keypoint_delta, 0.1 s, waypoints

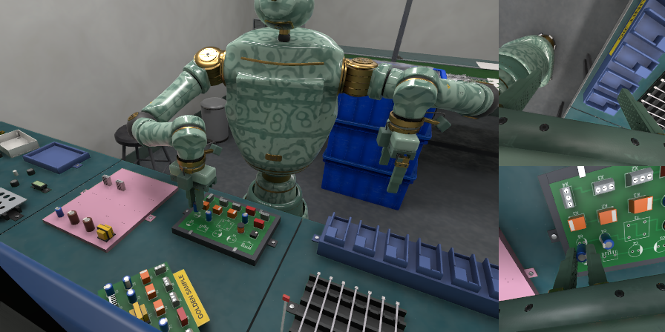R -135 523 624, 0 100 0, 90 0 -44, 15. L 346 404 605, 0 100 1, -21 1 -98, 110. Base. Camera 574, 1 54 84, 100 -2 0

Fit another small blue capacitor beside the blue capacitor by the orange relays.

R500500501504500496495499500 L500500500 B500500500
